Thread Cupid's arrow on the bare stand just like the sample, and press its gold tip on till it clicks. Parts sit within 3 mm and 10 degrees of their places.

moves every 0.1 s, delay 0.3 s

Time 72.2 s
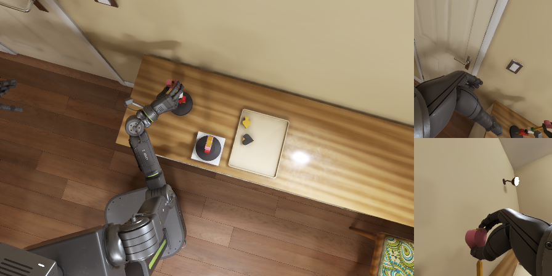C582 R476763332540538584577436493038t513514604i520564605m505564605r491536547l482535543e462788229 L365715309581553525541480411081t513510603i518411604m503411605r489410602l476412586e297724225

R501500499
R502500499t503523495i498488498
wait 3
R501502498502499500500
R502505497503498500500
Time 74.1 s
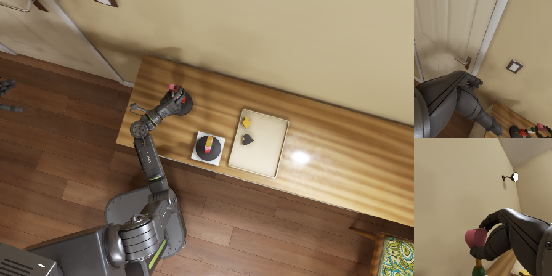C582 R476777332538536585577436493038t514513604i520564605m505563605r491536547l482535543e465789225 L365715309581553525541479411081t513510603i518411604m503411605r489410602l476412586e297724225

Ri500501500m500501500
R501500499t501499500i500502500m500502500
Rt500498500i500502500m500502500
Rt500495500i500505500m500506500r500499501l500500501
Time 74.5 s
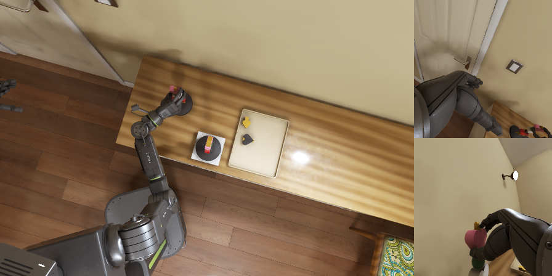C582 R476781332538536585577436493041t514511605i520565605m505565605r491536547l482535543e465789224 L365715309581553525541479411081t513510603i518411604m503411605r489410602l476412586e297724225

Rt499493500i500507500m500508500r501498503l500499503
Rt499495500r500499505
Rl501498503
R499498495499499500500r500500502l501499503
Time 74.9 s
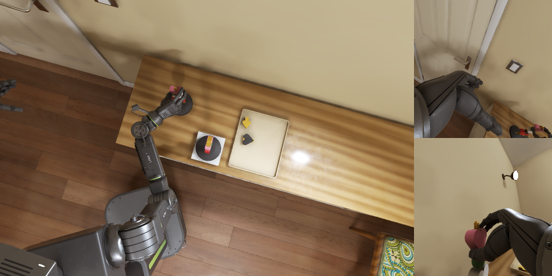C582 R476781332538536585577436493049t514508605i520569605m505569605r491535548l482535544e465789224 L365715309581553525541479411081t513510603i518411604m503411605r489410602l476412586e297724225

R496496487498498500500r500500502l501499502
R495490480496496500500
R498479475492493500500t500501500r500500502l500500502
R507466476490490501500e522500480
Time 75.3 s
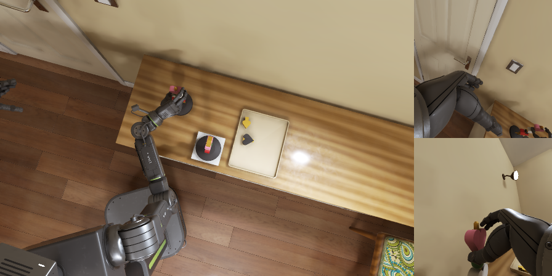C582 R476781331537536585577436494057t513504605i520574605m505574605r492534552l482533548e465789224 L365715309581553525541479411081t513510603i518411604m503411605r489410602l476412586e297724225

R520455481489489503500r500500502e533496489
R532449486490489505500e540492500
R541448489491490507500
R547450489492490508500t500505500i500495500m500495500e537489508
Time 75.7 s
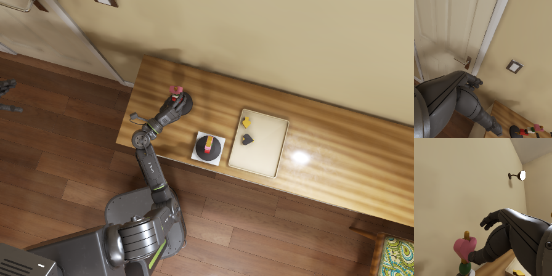C582 R476774324530545584577437506057t513505605i520574605m505574605r492534554l482533550e468790217 L365715309581553525541479411081t513510603i518411604m503411605r489410602l476412586e297724225

R552455487492491510500e540485507
R556462484492491512500t500502500i500499500m500499500e544482503
R559471481492491513500t500509499i499496500m500496499r500500499l500500499e547479495
R562483479492490514500t500502500i500499500m500498500r500499500l501500500
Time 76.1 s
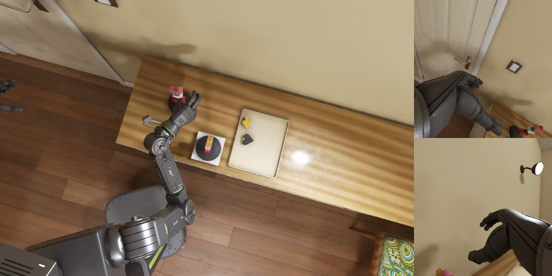C582 R490757320515556581581445523051t513507605i520571605m505571605r492534555l482533550e482787217 L365715309581553525541479411081t513510603i518411604m503411605r489410602l476412586e297724225

R563496479492491514500t500499500m500499500
R562509479492492514500i500501500r500500501
R558521480491493512500m500501500
R554532481491494510500
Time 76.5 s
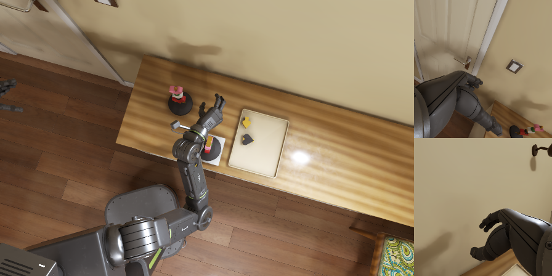C582 R511749314497565576584461537043t513512604i520568605m505568605r492534555l482533550e497781216 L365715309581553525541479411081t513510603i518411604m503411605r489410602l476412586e297724225

R548542484491494508500
R543549487491495506500
R538554490491497504500e507493485
R533557492490498502500
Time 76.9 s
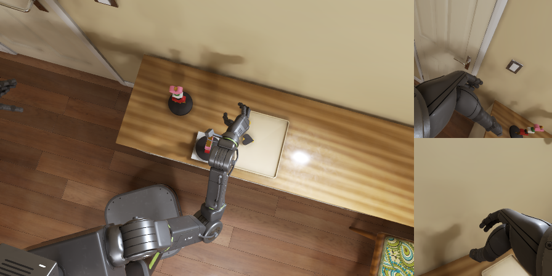C582 R528755308482571568585476547047t513510604i520569605m505569605r492534556l483533550e505776207 L365715309581553525541479411081t513510603i518411604m503411605r489410602l476412586e297724225

R529559494490498501500
R525561496490498500500
R522562498489498499500
R519563500489499498500
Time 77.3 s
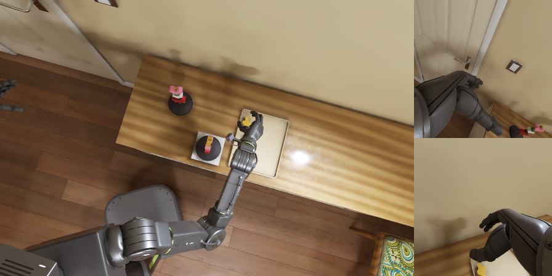C582 R543776305474577558583488554047t513510604i520569605m505569605r492534556l483533550e508773201 L365715309581553525541479411081t513510603i518411604m503411605r489410602l476412586e297724225

R516562502488500496500
R512560504488500496500
R508554505487500495500
R504544506488500495500
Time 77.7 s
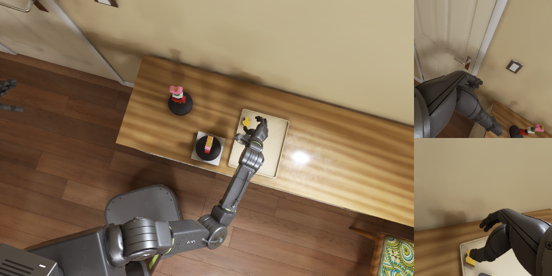C582 R551798304473584547582494557047t513510604i520569605m505569605r492534556l483533550e509772203 L365715309581553525541479411081t513510603i518411604m503411605r489410602l476412586e297724225

R501533506488500495500
R498522505491501496500
R498511502494501498500
hold
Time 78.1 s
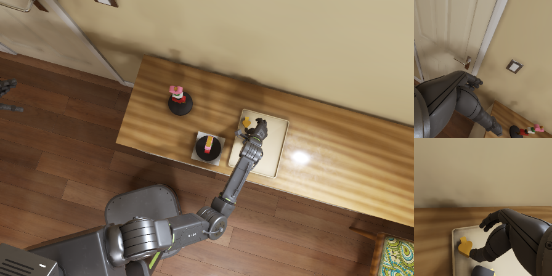C582 R554817306478591534582498558047t513510604i520569605m505569605r492534556l483533550e509772210 L365715309581553525541479411081t513510603i518411604m503411605r489410602l476412586e297724225

hold
R500499499
hold
hold
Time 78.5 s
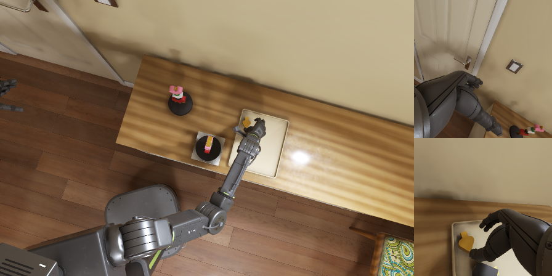C582 R554822307480594528582500557047t513510604i520569605m505569605r492534556l483533550e509773214 L365715309581553525541479411081t513510603i518411604m503411605r489410602l476412586e297724225

hold
hold
R498498499
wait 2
R498499499
hold
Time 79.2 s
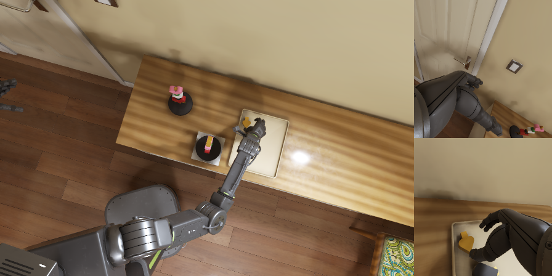C582 R554821307480594528582500557047t513510604i520569605m505569605r492534556l483533550e509772215 L365715309581553525541479411081t513510603i518411604m503411605r489410602l476412586e297724225

R499499499
hold
hold
R498505502
R496512504
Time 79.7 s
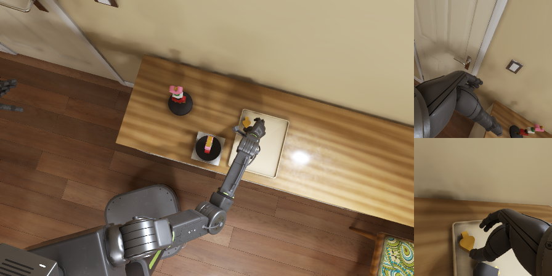C582 R554822307480594528582500557047t513510604i520569605m505569605r492534556l483533550e508773214 L365715309581553525541479411081t513510603i518411604m503411605r489410602l476412586e297724225

R494518506
R494521507t500503500i500498500m500498500
R495519505t500504500r500500499
R496516503t500510499i500495499m500496499r500500498l500500499
R498511501t500503500i500496500m500496500r500500499l499500500
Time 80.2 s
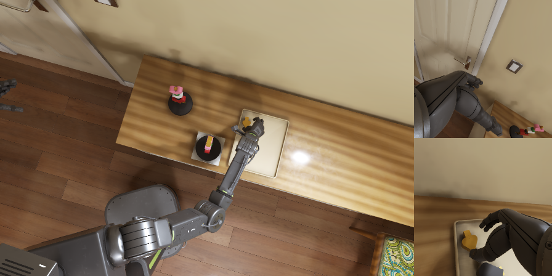C582 R553825308480594528582500557047t513510604i520569605m505569605r492534556l483533550e507773217 L365715309581553525541479411081t513510603i518411604m503411605r489410602l476412586e297724225

Rt500506500i500492500m500492500r500500501
Rt500506501i500492501m500491501r500500501l500500501
Rt500508499i500497500m500497500r500500499l501500499
Rt501516496i499495498m500495498r500500498l501500498
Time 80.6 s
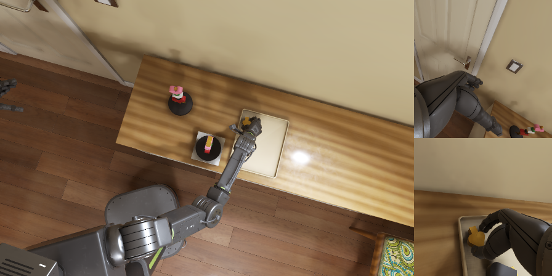C582 R552831310480594528582500557037t513516604i520565605m505566605r492534555l482533550e506774220 L365715309581553525541479411081t513510603i518411604m503411605r489410602l476412586e297724225

Rt502523493i499492497m499492496r500500497
Rt501520493i499490497l501500498
Rt501521493i499488497m500488496r500500498l501500498
Rr500500498
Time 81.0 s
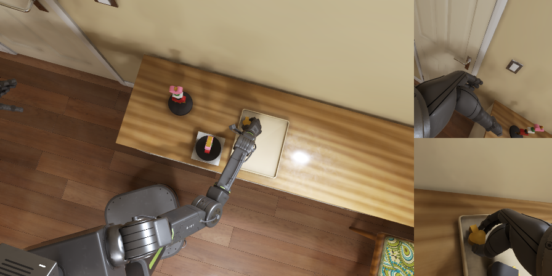C582 R551832310480594528582500557028t513520605i520560605m505561605r492534554l482533549e505774220 L365715309581553525541480411081t513510603i518411604m503411605r489410602l476412586e297724225

Rr500500498l500500498
R499495499501498498500
R499486499501495496500r500500498l500500498
R499476499502491492500
